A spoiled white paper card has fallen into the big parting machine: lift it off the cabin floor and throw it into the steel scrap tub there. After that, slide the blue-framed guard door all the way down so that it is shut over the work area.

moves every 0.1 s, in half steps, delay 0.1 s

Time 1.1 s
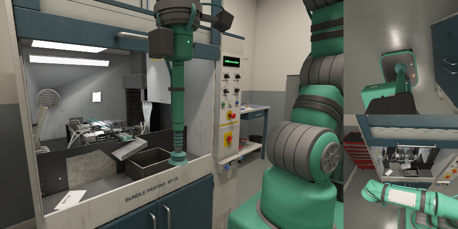C510 R507534318500600500436500577040e594447358

hold
R495502506500502500500
R486508515500506500500
R473518532500514500500
R457528550500522500500
R447536563500528500500
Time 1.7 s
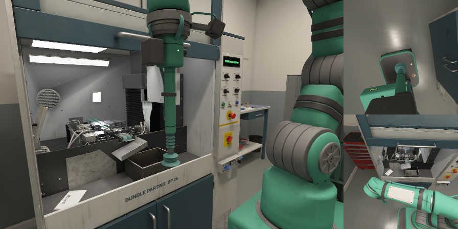C510 R503537323500600500443500582040e592447357

R439542569502532501500
R436544574502532501500
R437544575502532501500
R437544575502534501500
R437542573502534501500
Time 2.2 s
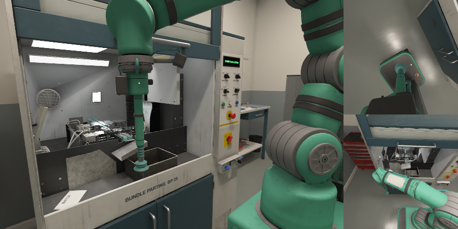C510 R486549343501600499470501595040e579447352

R437544573503532502500
R437542575503532502500
R438542574502534501500
R437544573500534503500
R437544573502532504500
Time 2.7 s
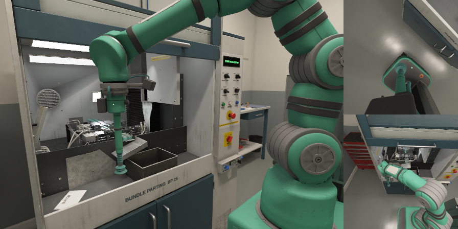C510 R468561364501600499503501600040e559451354

R437542575503532502500
R438542574502534501500
R440540572502534501500
R445536566503536502500
R451532558503536502500
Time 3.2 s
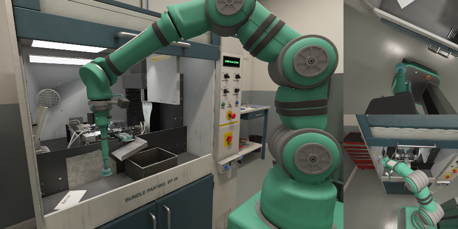C510 R450573385501600499535500594040e538460363

R461524548500530503500
R469518537500522503500
R467518540503516502500
R455524552502512501500
R448530561502512501500
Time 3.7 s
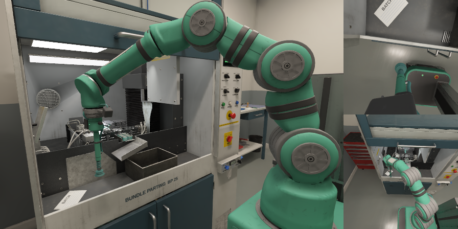C510 R439580398501600500556500583040e525468370

R445532566502516501500
R443528567500516503500
R447528563500516503500
R451524558502516501500
R453522555502516501500
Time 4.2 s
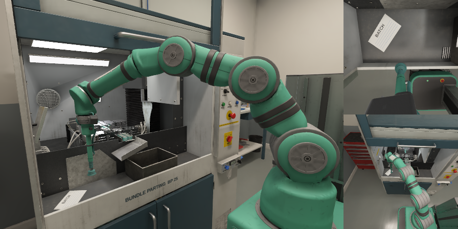C510 R424589416501600499568500574040e510484381

R455520552500516503500
R462516546500514503500
R472512534502510501500
R483506519502506501500
R493500510
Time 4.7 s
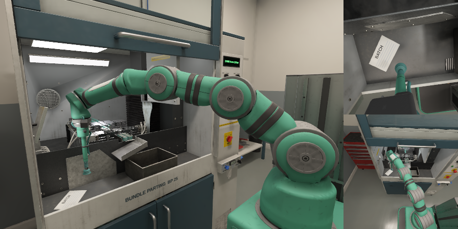C510 R413595428501600499576500565040e500502389

hold
hold
hold
hold
hold
R504496498
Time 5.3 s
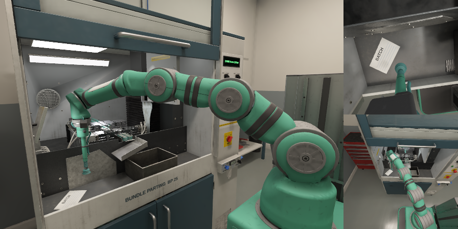C510 R412595429500600500577500564040e499503390

hold
R501496498
hold
hold
R495504496500500503500
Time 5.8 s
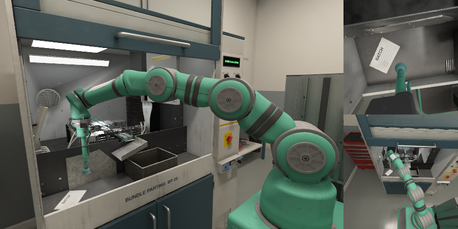C510 R413594429500600500577500564040e499503390

R488516493
R477532490499502504500
R465548486500502507500
R457560480500500510500
R454564478499500512460
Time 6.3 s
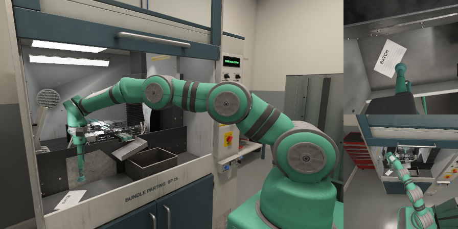C510 R406603426496600499577503564040e497508389

R461556482500500510500
R471544488500502507500
R485536493
R494530498500500503500
R498522499
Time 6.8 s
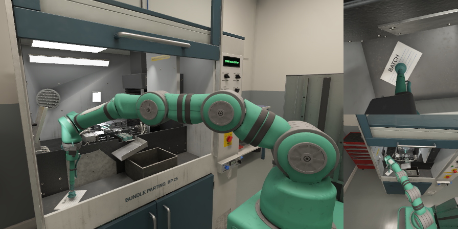C510 R398618423491600499577508563000e493520388

R501512498
hold
hold
R500500500
hold
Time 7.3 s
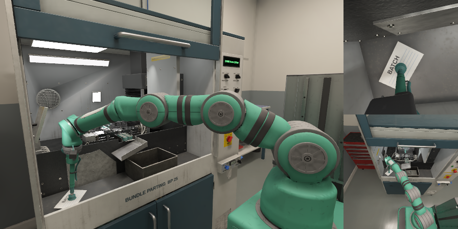C510 R398620423490599499577508563000e492522388

hold
R502488497499502502500
R506472495500506503500
R519448492503514500500
R532436484502524497500
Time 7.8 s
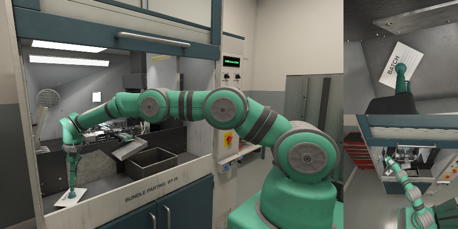C510 R399616422489599500579509560000e493518388

R545436481504530495500
R553446483504534495500
R559456485504538495500
R563464490502538494500
R568468497498536496500
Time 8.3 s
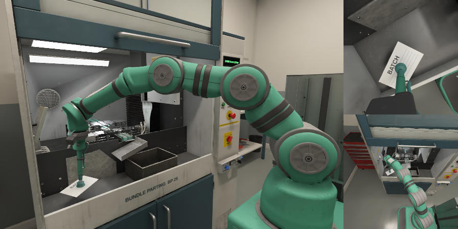C510 R413602418492600506594505532000e503496382

R572470505497538498500
R581470516497536498500
R588474527495534496500
R591478539494530498500
R591482549497524498500
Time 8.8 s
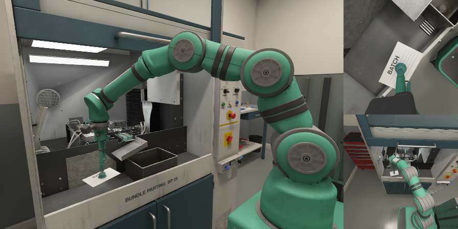C510 R435594422495600505600505499000e517481381

R586484556497518498500
R583486559498514496500
R581488565498512496500
R580492566498510496500
R575494570498508496500
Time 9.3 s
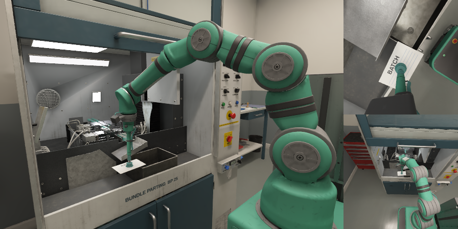C510 R459591439497600502598503483000e531473386

R570494574498506496500
R566496578498504496500
R560500583498504496500
R550510586
R540520586
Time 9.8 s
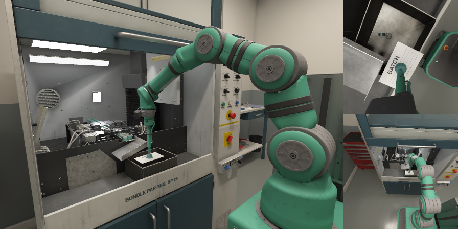C510 R477590461500600499597500478000e537474397

R527534573
R517550556503500500500
R509566537504500498500
R503572522
R500558510
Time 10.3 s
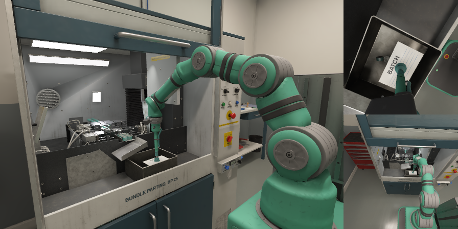C510 R483604478502600500597498478000e536484409

R500536503503500500530
R501516498
hold
hold
hold
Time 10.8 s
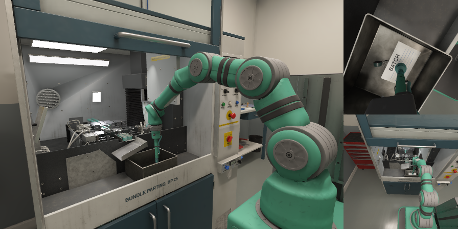C510 R483612479502600501597498478040e534489412

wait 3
R501484498
R502466497
R505440494
R509420489
R512414481
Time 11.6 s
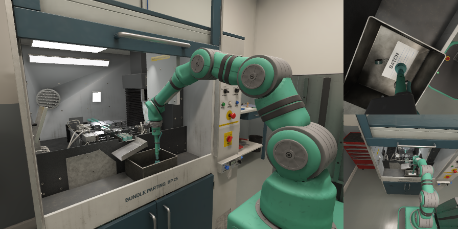C510 R484605478502600501597499478040e536485410

R517422475
R514444475500494500500
R513468477503488500500
R515480474504478501500
R519480469506468502500
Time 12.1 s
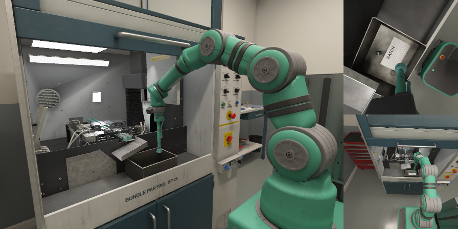C510 R487588473501600503598500482040e542473401

R524482458507466500500
R528484453509464502500
R530484450508464503500
R530484447506464502500
R529484449507464500500
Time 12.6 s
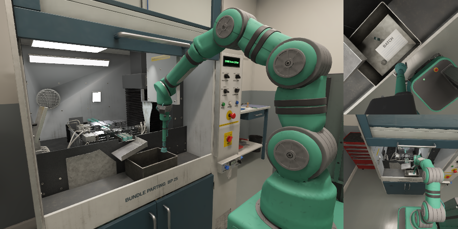C510 R494583462496599510599502515040e552463388

R526480452507464500500
R526474457507464500500
R524470458507466500500
R519466462506466502500
R516464467506468502500
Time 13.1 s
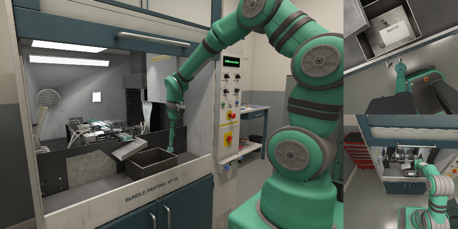C510 R502577449490598516588501548040e564455372

R513462473504478501500
R509458474502488501500
R507438475
R506416472500500500500
R503402477500500500500
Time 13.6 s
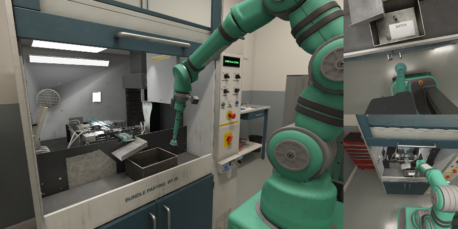C510 R505565441485597518577500564040e574451360

R498396483
R494394488500500500500
R494392488
R494392488500500500500
R491392488
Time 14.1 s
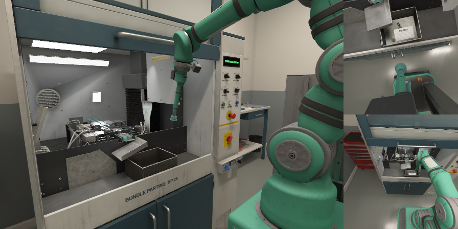C510 R505536436484597519577500563040e582447351

R491392488502500501500
R493394490503500502500
R494394488508500506500
R494394488514500511500
R495392486517500513500
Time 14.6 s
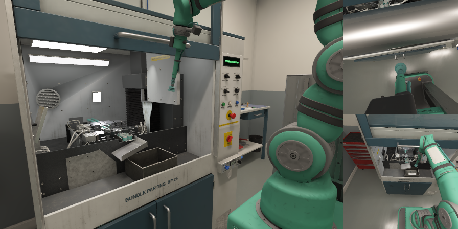C510 R503506433481596523577500564040e585445348

R495392486517500513500
R493394487516500515500
R494392488518500516500
R495398486519500515500
R494408488517500513500
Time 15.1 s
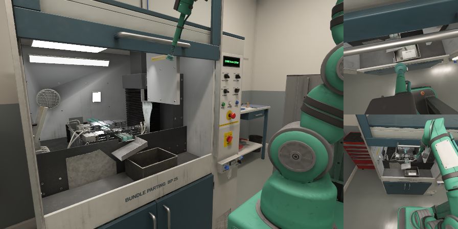C510 R502476429468587538577500563040e594445341

R492426494516500515500
R490446500513500513500
R484454511510500507500
R475458523
R474474528
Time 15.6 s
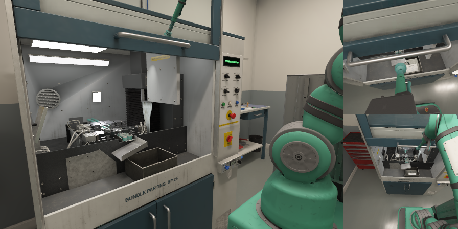C510 R500456428459577550577500563040e597445340

R479488524
R489494511
R496498502
hold
hold
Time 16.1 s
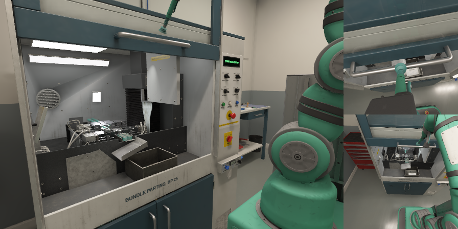C510 R495453433459577550577500563040e591443344

hold
hold
R497500500
hold
R497500500
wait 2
R495506504
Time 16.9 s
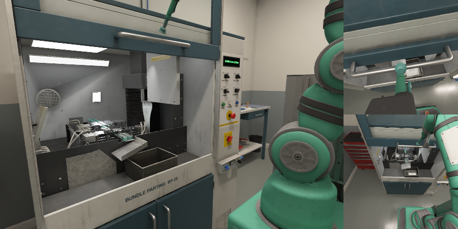C510 R495453433459576550577500563040e591443344

R491516508
R489526511
R487530513
R489538511
R493544510
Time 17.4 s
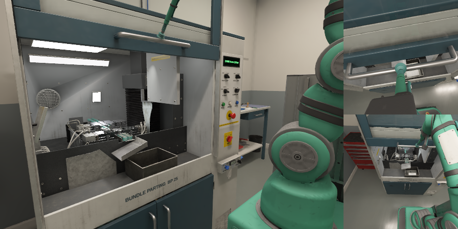C510 R493458436459577550577500563040e591444344

R496558505497500498500
R498572503495500496500
R494600505489500491500
R492616507486500489500
R492626507484500485500
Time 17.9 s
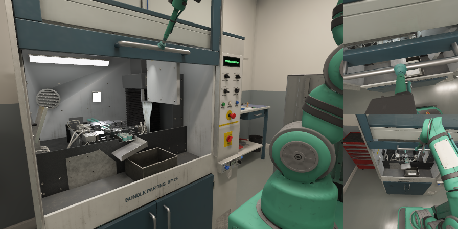C510 R493472436460578548577500563040e592445343

R492630507484500485500
R491630508483500487500
R491632508484500485500
R491632508484500485500
R492632507484500485500
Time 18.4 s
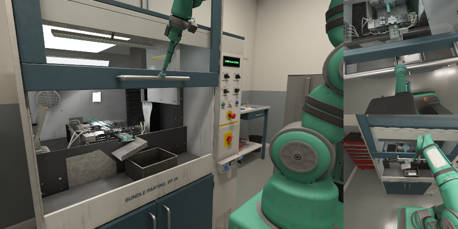C510 R493501436469588537577500564040e588445346

R495630504485500486500
R496630502486500489500
R496628502489500491500
R496628502493500492500
R496628502493500492500
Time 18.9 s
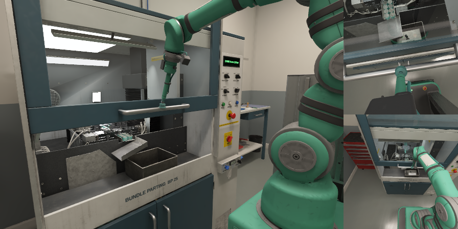C510 R492532437478594526577501563040e579447354

R496628502493500492500
R496628502494500495500
R495628504494500495500
R495628504495500494500
R495626504495500494500
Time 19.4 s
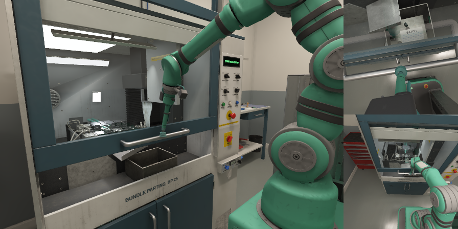C510 R493562436482596521577501563040e571450361

R495624504494500495500
R495620504495500494500
R495608504495500494500
R495590504
R495566504497500498500
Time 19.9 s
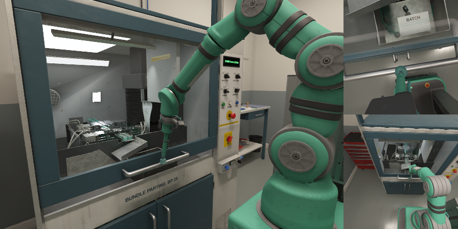C510 R493592436486598517578500563040e558458373

R495546504
R495532504
R495526504
R495524504
R495522504
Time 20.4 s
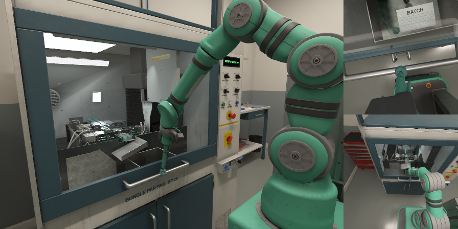C510 R492602436487598515577501563040e554461377

hold
hold
R497512500
R502498497
R510472487
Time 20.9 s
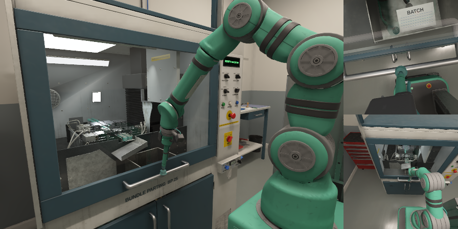C510 R493602436487598515577501563040e554461377

R518446476
R524426468
R529418462
R528424463
R526438469
